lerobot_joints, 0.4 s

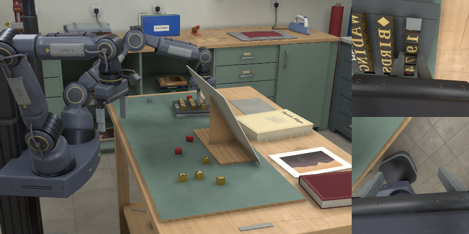R joints 1 -5 -4 90 -20 93 14, 341 -349 1094, -1 0 -100, -35 -94 0, 110. L joints 6 44 -11 55 -12 76 89, 592 372 910, 0 1 -100, 98 19 0, 23. Torso joints 435. Base. Camera 636 -1588 1587, -8 93 -36, 100 9 0
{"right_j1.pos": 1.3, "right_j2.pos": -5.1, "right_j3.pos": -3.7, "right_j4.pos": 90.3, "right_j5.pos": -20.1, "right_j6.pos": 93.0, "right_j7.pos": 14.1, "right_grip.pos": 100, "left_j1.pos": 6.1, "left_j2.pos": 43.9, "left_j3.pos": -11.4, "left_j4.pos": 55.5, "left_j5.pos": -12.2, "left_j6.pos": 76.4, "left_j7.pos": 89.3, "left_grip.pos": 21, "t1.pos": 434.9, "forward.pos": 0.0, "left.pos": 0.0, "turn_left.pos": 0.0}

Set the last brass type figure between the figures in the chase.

{"right_j1.pos": 1.3, "right_j2.pos": -5.1, "right_j3.pos": -3.7, "right_j4.pos": 90.3, "right_j5.pos": -20.1, "right_j6.pos": 93.0, "right_j7.pos": 14.1, "right_grip.pos": 100, "left_j1.pos": 6.1, "left_j2.pos": 43.9, "left_j3.pos": -11.4, "left_j4.pos": 55.4, "left_j5.pos": -12.2, "left_j6.pos": 76.6, "left_j7.pos": 89.4, "left_grip.pos": 35, "t1.pos": 434.9, "forward.pos": 0.0, "left.pos": 0.0, "turn_left.pos": 0.0}
